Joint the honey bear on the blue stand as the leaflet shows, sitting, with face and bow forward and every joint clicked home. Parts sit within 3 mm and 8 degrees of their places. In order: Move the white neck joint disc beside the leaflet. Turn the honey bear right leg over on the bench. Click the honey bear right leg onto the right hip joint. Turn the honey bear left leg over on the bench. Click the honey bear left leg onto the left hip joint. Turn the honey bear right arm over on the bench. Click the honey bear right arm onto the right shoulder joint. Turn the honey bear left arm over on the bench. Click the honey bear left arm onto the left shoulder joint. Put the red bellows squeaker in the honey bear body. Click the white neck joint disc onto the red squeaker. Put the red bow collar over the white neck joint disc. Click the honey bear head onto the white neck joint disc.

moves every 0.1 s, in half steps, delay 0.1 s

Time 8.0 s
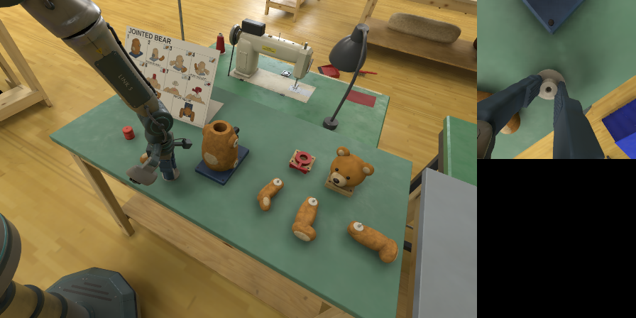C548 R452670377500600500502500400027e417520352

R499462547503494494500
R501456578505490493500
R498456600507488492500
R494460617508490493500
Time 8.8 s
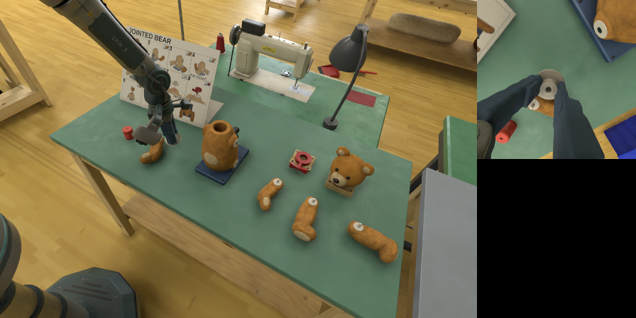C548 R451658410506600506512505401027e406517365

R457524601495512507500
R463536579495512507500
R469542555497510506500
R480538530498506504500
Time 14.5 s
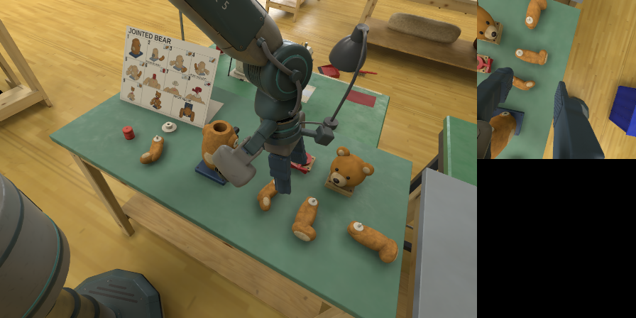C548 R534607325522597486448500415071e443486315

B509432500
B509432500
B509433500
B508436500
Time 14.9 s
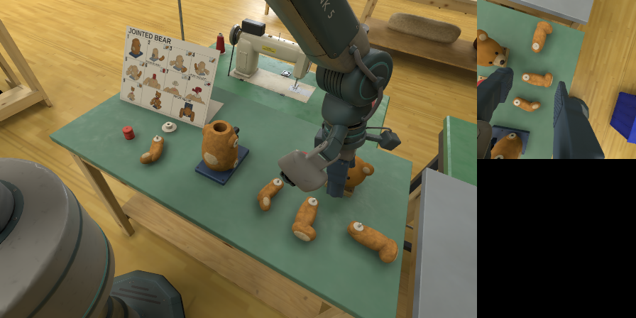C548 R561607324522597486448500415071e469486314

B508440501
B507445501
B507451500
B505458500
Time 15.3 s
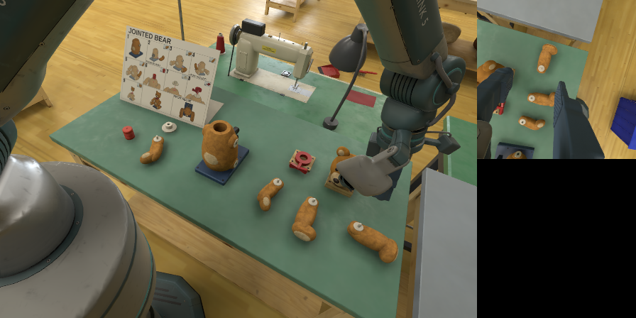C548 R584607323522597486448500415071e494486313

B504466500
B503474500
B503483500
B501492500
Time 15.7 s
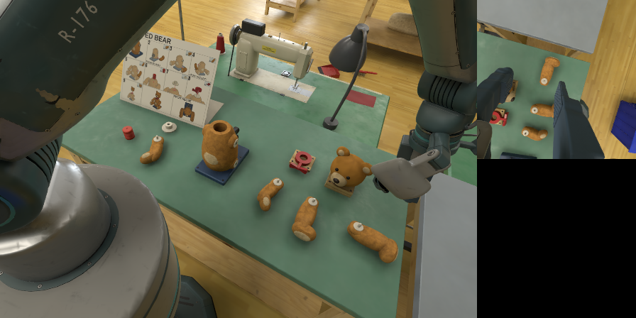C548 R597607322522597487448500415071e508486312

hold
hold
hold
hold
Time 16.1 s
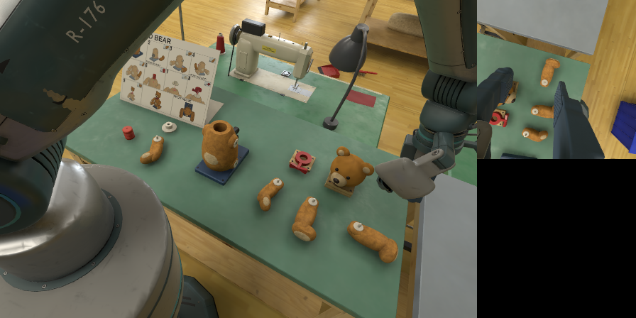C548 R598606322522597487448500415071e510486312

hold
R496502498
R496510498e503518501
R496522498e503532501
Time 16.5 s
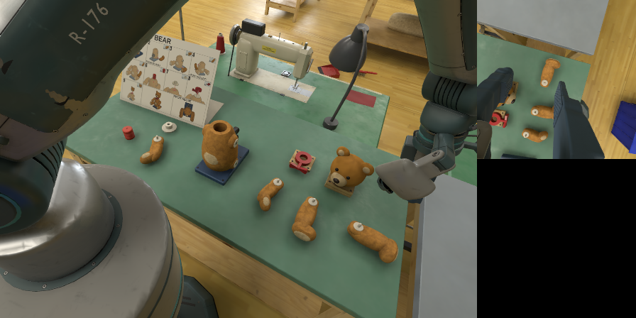C548 R598607322522597486448500415071e510486312

R497536499e503546501
R497544499e505550501
R497554499e508556502
R496550498e507554500
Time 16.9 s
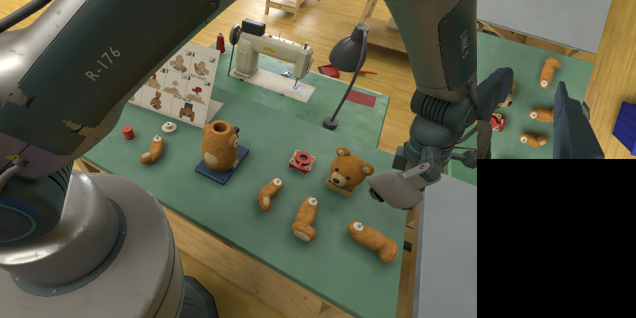C548 R598616322522597486448500415071e510493312

R496548498e505552501
R496540498e503548501
R497540499e504550500
R499542498e503550501
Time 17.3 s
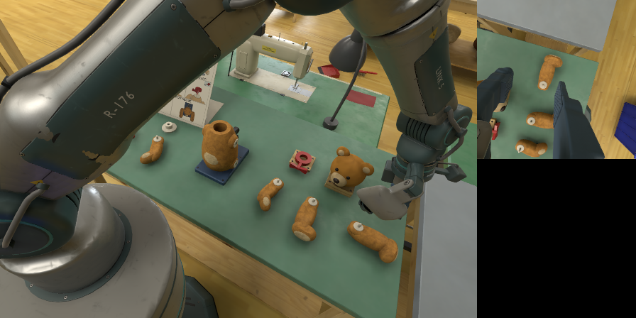C548 R598625322522597486448500415071e511503312

R499544498e505552501
R498544497e504550500
R496540498e503548501
R496540498e503548501
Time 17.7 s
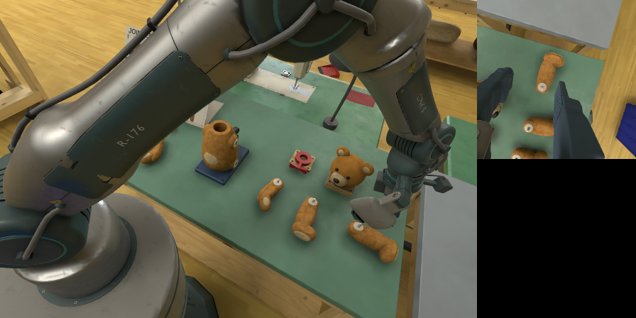C548 R598635322522597486448500415071e511512312

R497540499e503548501
R497542499e503548501
R497542499e503550501
R497544499e503552501
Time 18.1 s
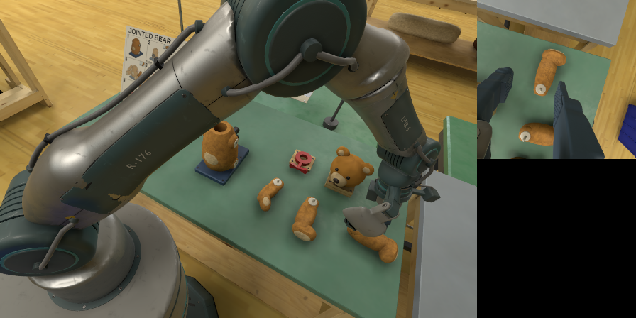C548 R598644322522597486448500415071e511521312

R497544499e503552501
R499542498e503550501
R499536498e502546499
R498526497e499540498
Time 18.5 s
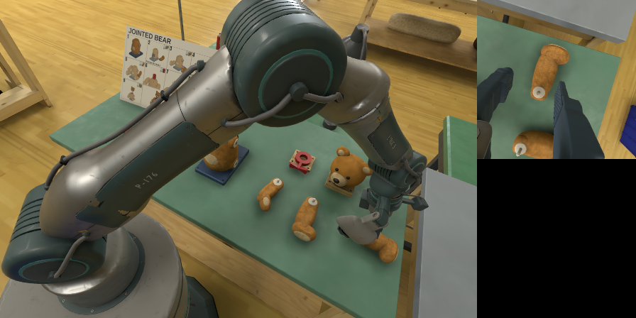C548 R598653322522597486448500415071e511530312

R496514498e500526500
hold
hold
hold
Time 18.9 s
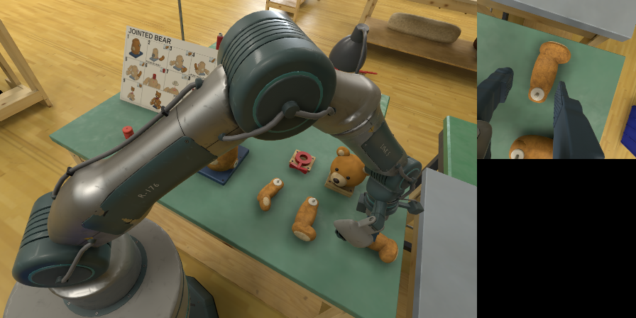C548 R598656322522597486448500415071e510535312

hold
hold
R501510497
R504524495
R510544490
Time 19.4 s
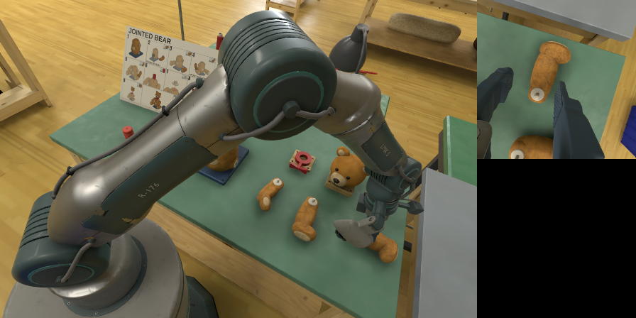C548 R598656322522597486448500415071e511535312

R515554489
R514552492
R511542496500498500496
R506526499
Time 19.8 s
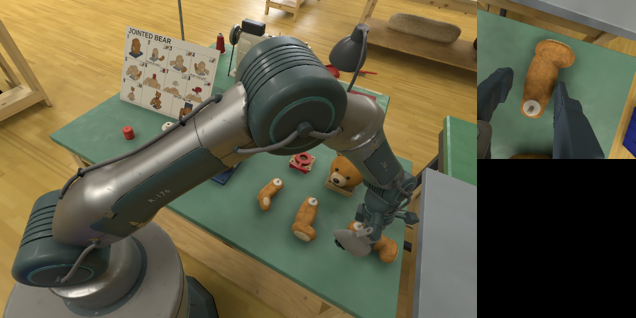C548 R601667321522597486448500415071e516542312

R503512498
R499502498
hold
R497498499501500497480
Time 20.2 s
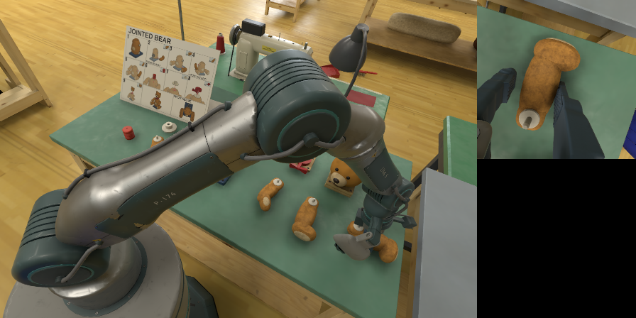C548 R603670320522597487449500414067e518545313

hold
hold
hold
R499496498500500500493
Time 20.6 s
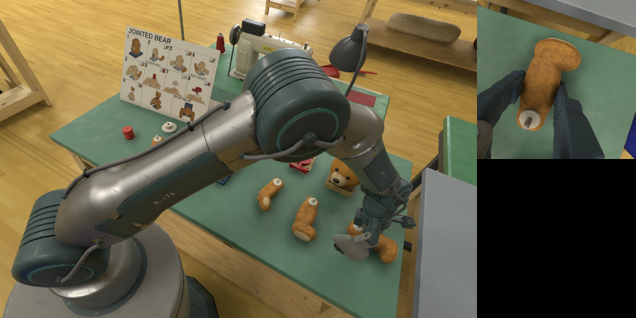C548 R602671321523596487449500414052e518545313

R499496498500500500504
hold
R496498498
hold
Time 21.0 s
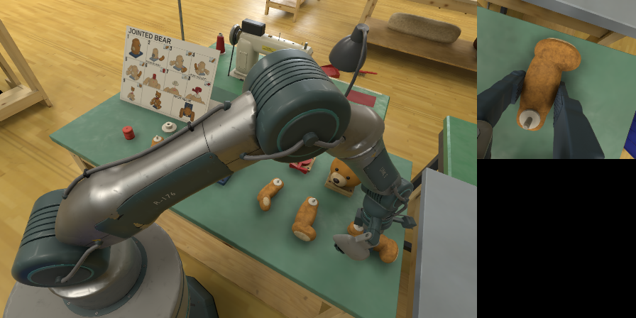C548 R603670321522597487449500414052e518545313

hold
hold
hold
R497490499
R498480501501502502500
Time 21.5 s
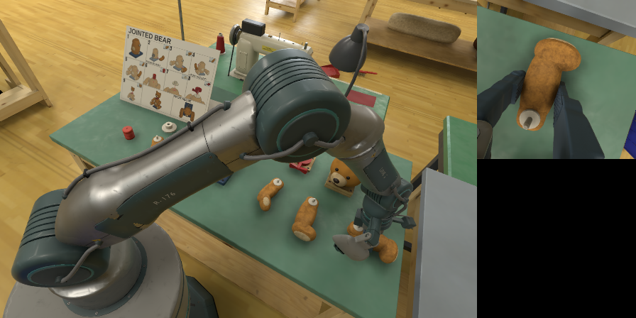C548 R602671320522597487449500414052e518545313

R495466507506506503500
R492458514516510507500
R484456528533520513500
R477458541547530521500
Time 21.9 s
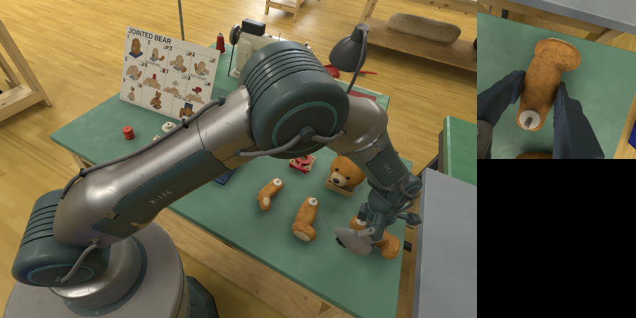C548 R602664323519598492444504417052e516542312

R473466557559538526500
R471474565568544530500
R472476572573546530500
R473474569574546531500
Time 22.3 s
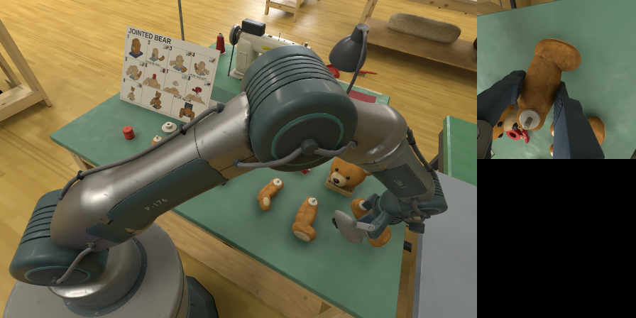C548 R596659334504596528422520441052e516541306

R473472569574546531500
R475472568574546531500
R476470567574546529500
R477470564572546528500
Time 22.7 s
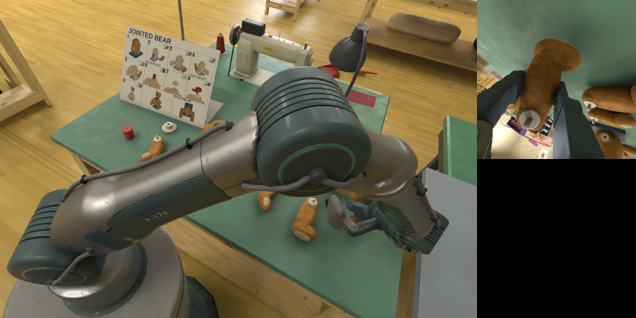C548 R592654348502573569404521480052e519543299

R479472556566542526500
R483476547558536524500
R490482531540524516500
R493488516524514509500
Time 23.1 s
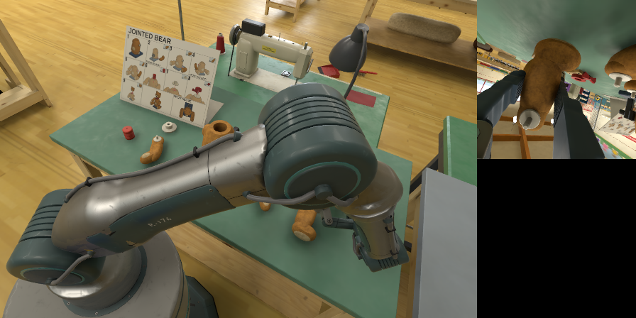C548 R589649359514540590401505513052e521546297

R495492507512506505500
R495496503508504502500
R495496503
R497496502503502501500
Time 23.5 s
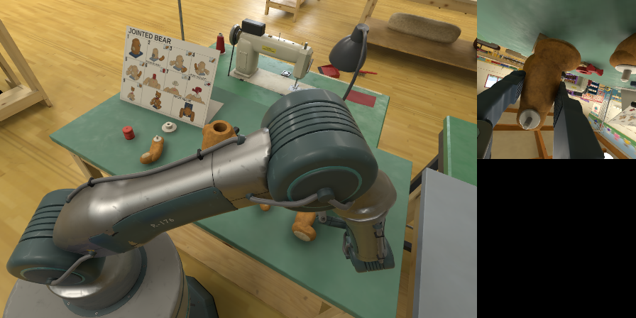C548 R588648361517533593402501518052e522548298

hold
hold
hold
R496504493
R494514490
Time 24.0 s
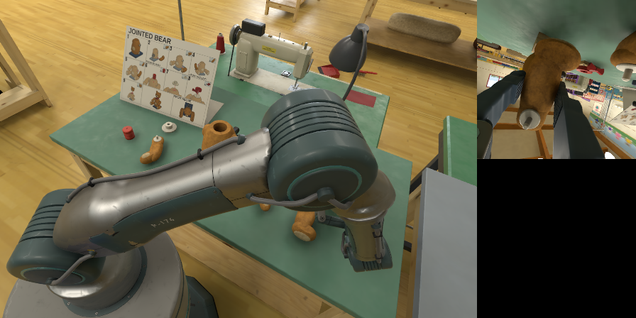C548 R588648361518532593402500519052e522548298

R494526482
R495534480
R495532475
R493524472
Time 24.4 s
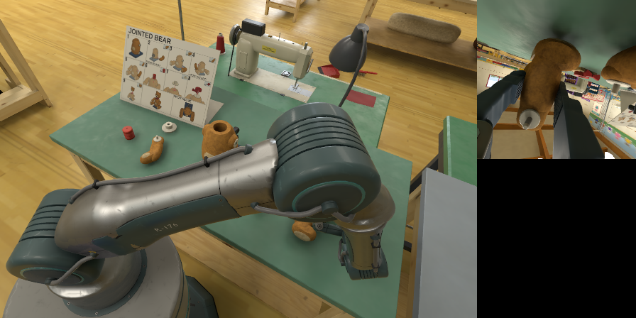C548 R587654358518532593402500519052e524552296

R491512464
R487510454497502502500
R485512446490502503500
R485512446481500507500
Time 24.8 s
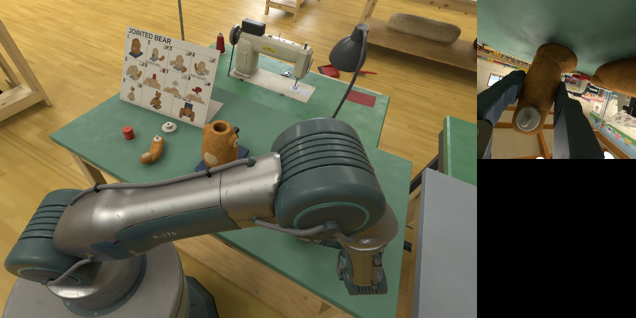C548 R586656350519532593402501520053e525553292

R484518445467500510500
R485524442451500512500
R486530444442500511500
R488534447440500512500
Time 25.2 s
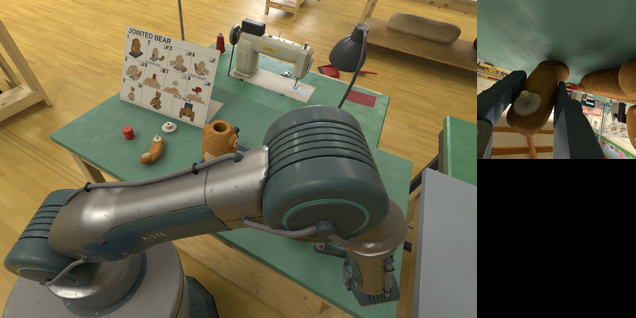C548 R584659340516553583402500519052e521547289

R491540452440502512504
R495544459443502510500
R496528477460500507500
R495514484474500503510
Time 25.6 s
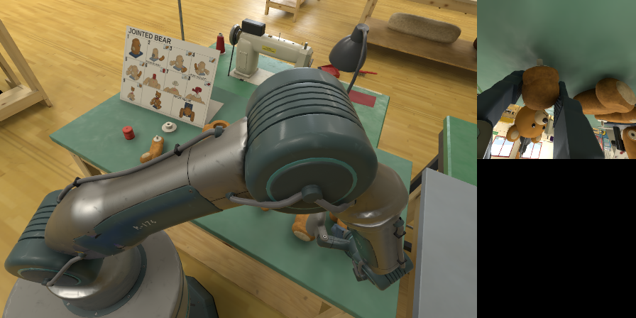C548 R582666331511580559402500519051e516540292

R495506491488500503506
hold
hold
R497496499497500499500
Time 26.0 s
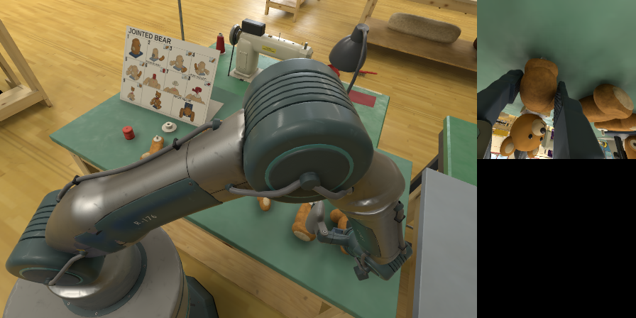C548 R582668330510585552402500519057e516539295

R498496497495500499500
R497498495488500495500
R497500490480502493500
R495500487472504491500
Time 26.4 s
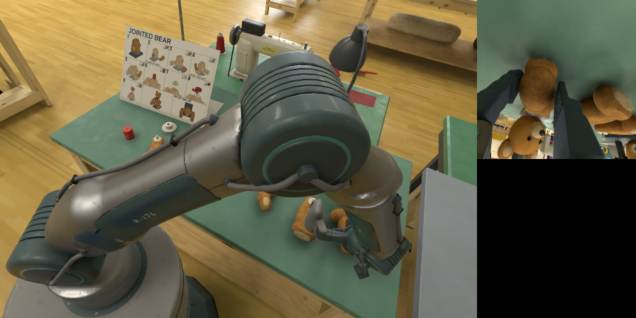C548 R582668329512587548402503519057e515538296

R494498482463504489500
R494498482461504488500
R496498481461504488500
R500498479463504489500
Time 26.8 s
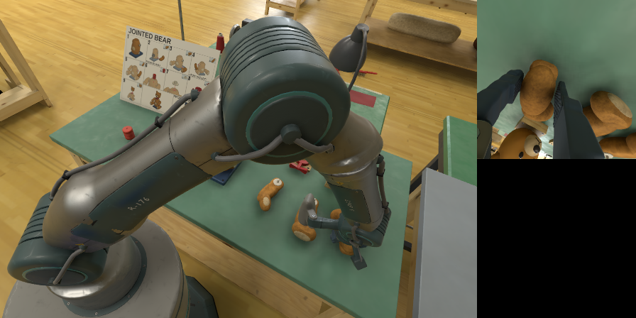C548 R581669326520595525403515520057e510533302

R501498481466504489500
R500498484468504488500
R498498489473504490500
R499496491480502493500
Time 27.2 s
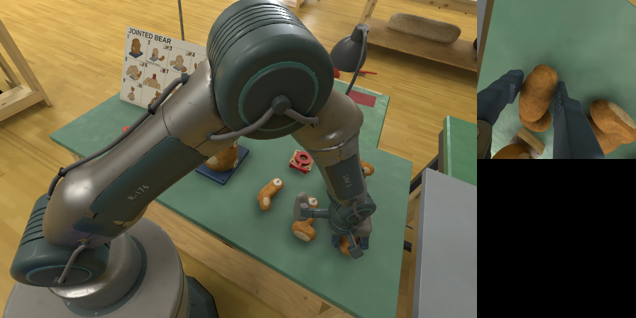C548 R581669323528596503405527518056e507531308

R500496493489502497500
R499496494
hold
hold
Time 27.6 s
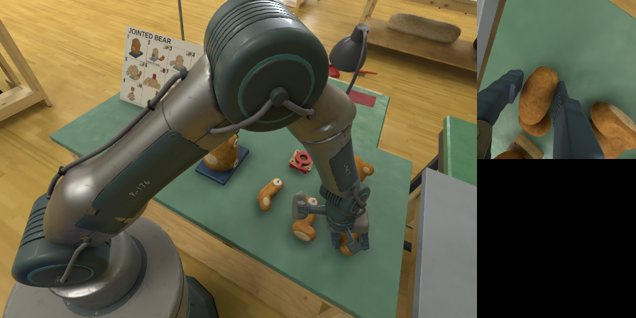C548 R582669322529595496406530517056e507531311

hold
R497496499487506498500
R500496500476512495500
R501494502468514493500
R502492499471514494500
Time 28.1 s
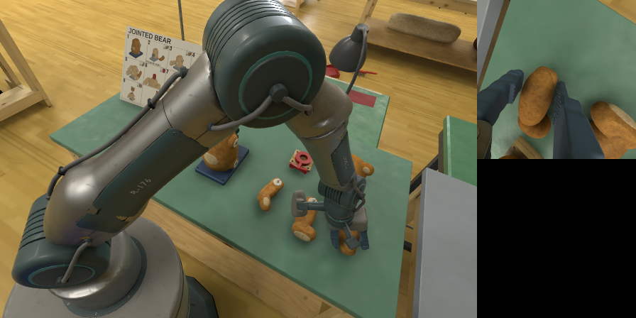C548 R582668322530595488407532518056e506531314

R501492497481508495500
hold
R496498498497500499500
R497498499500500500460
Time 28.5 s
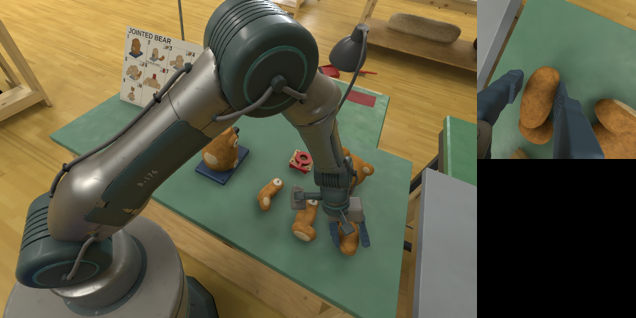C548 R582668322532591473409538519056e506533319

R498498501500500500460
R499498498500500500460
R496498498500500500460
R496498498500500500490
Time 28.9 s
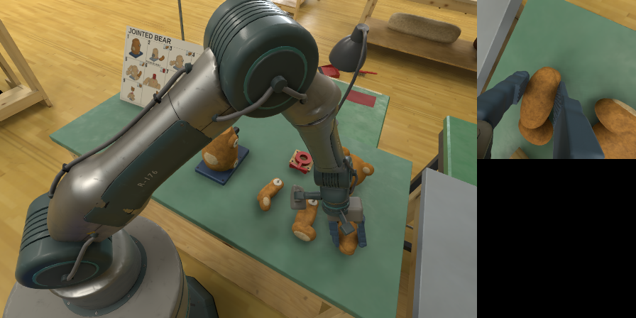C548 R582668322532591473409538519048e507533320

R496498498500500500490
R499498498500500500490
hold
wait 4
R497490499
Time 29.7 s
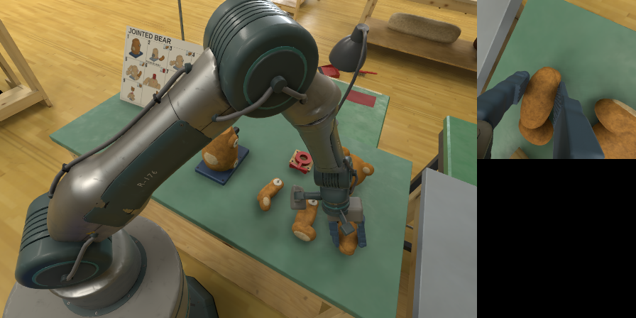C548 R582668322532591473409538519047e507533320

R496480498
R489460497498498501500
R476440495497494502500
R457418493493488504500
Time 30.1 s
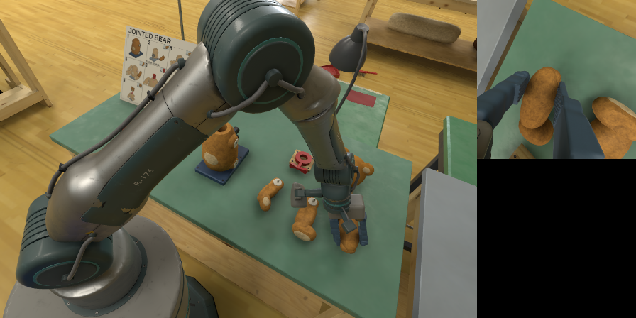C548 R581663322532591472409537517047e505531319

R438404492491484505500
R422396489489480509500
R412396488485476511500
R406396485484474512500
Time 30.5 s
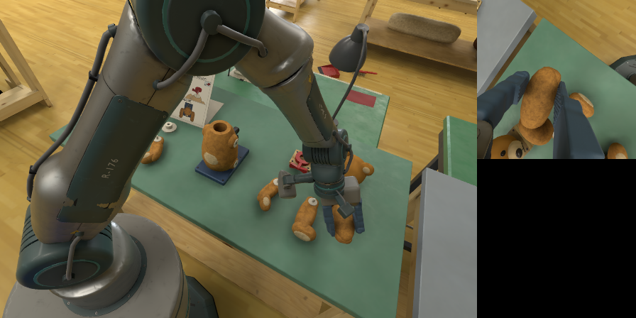C548 R569644320532590471406535504047e490518315

R404398486484474512500
R404398486485474513500
R405398488483472514500
R401402493480470514500
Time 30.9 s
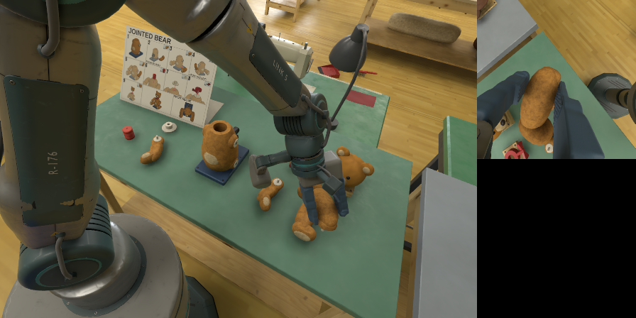C548 R550624318532589468405527482047e467506309

R398406499478468515500
R393410506477464516500
R391414512475460517500
R387420517472456519500
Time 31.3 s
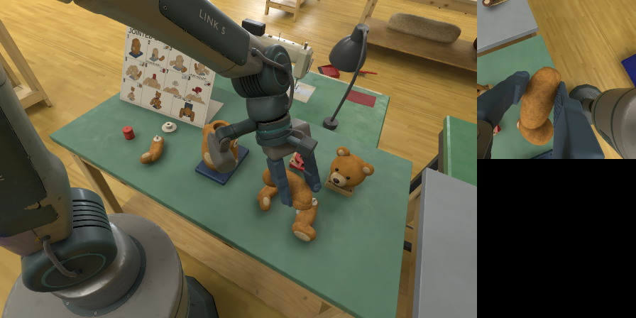C548 R530606318532587462411514457047e444501299

R387428524470454520500
R386438534466450522500
R386450543464446521500
R386464554460442523500
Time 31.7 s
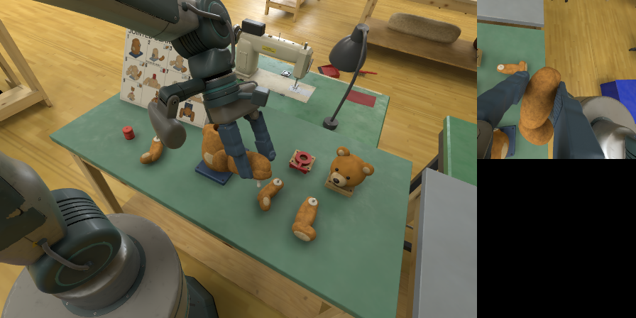C548 R508592324536582455431492429047e430501287

R389480564456442523500
R393494575453440523500
R400508583453440523500
R410526589454442520500
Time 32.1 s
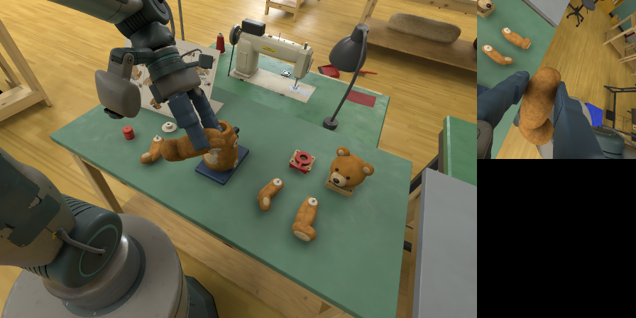C548 R486589337546573449467460414047e434501287

R423542591455446519500
R438560593456450516500
R451572595460454514500
R463584595463458512500
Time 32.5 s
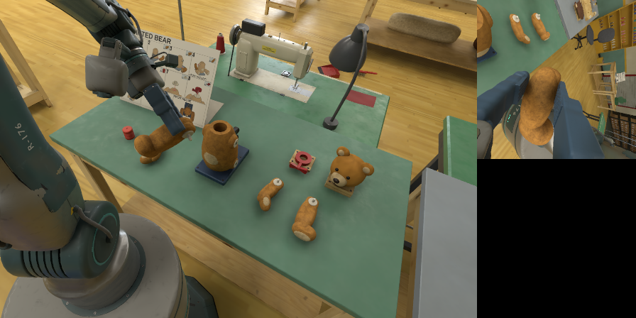C548 R472598355557562446503432426047e436502310

R472590592467462510500
R485598590470466508500
R493602587473470506500
R502606584475472505500
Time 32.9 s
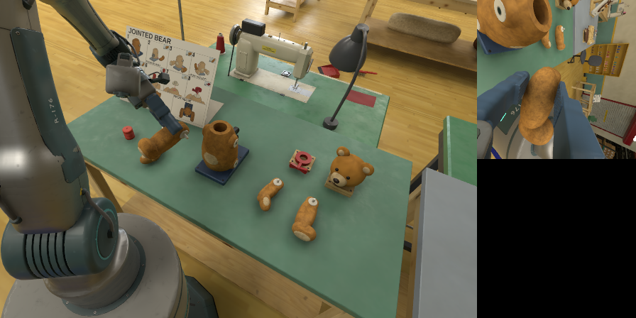C548 R467616374567552448523418448047e431511339

R506608582477474504500
R509610580477476504500
R509610580479476503500
R510600573481478504500
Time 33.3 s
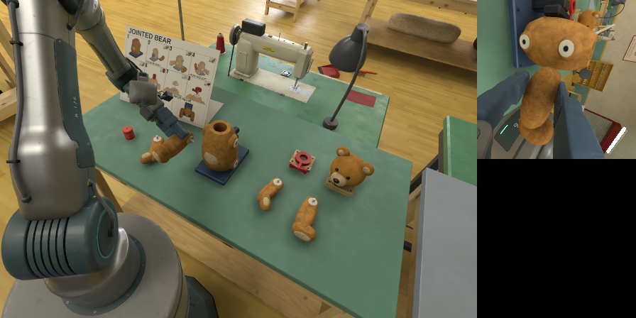C548 R468637390574545450532411467047e427529364

R508586562483480503500
R506558543489486502500
R504534523494490501500
R502514511
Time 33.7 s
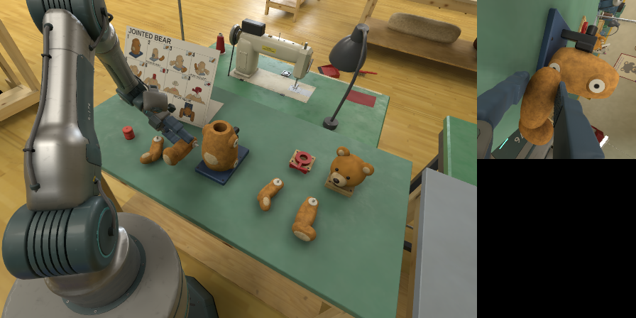C548 R469652402579541454536409481047e425546378

R502508503
R502504503
R501502502
hold
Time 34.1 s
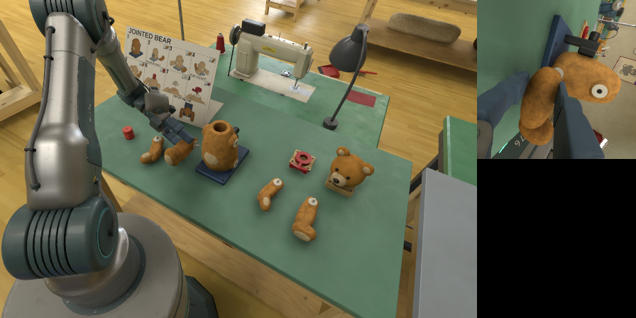C548 R469654403579541455537409482047e425548380

R501498497498498501500
hold
R502498499500500500500
hold
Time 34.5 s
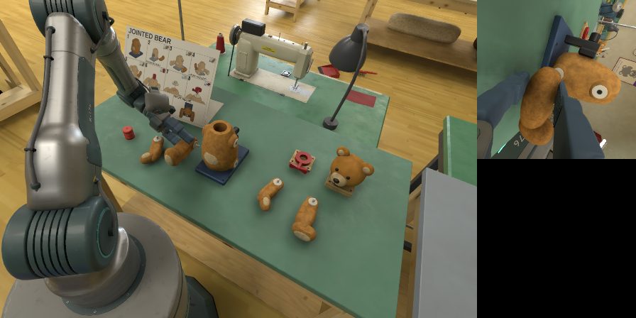C548 R469654403580541455537409483047e425548380

hold
R513500495499500503500
R525504490500502504500
R526502489
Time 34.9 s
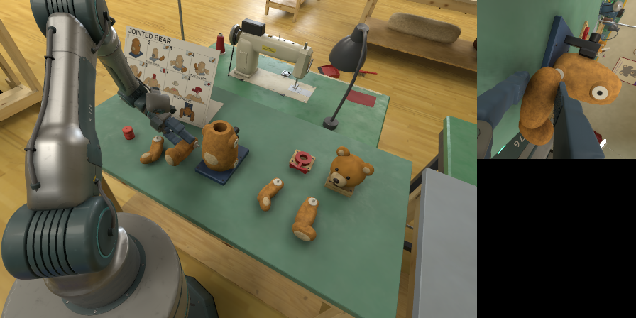C548 R470655403579541455538409483047e425548380

R520500491501500502500
R516498491
R518498487
R520496486
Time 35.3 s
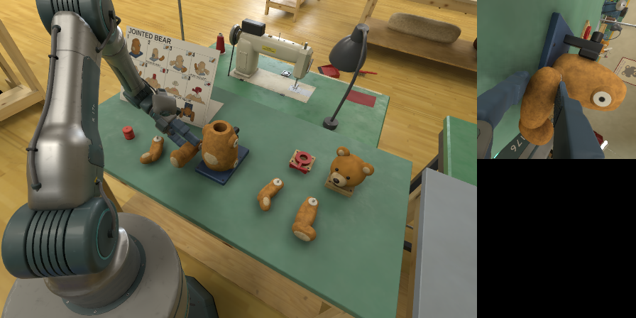C548 R474655401578543455539410482047e428547380

R525498483
R526498485
R521498488
R521498488
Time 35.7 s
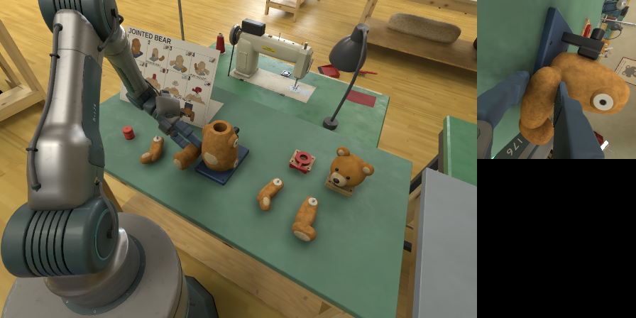C548 R477655399578543455539410482048e430546379

R519498489
R510498494
R502498499
R497498502
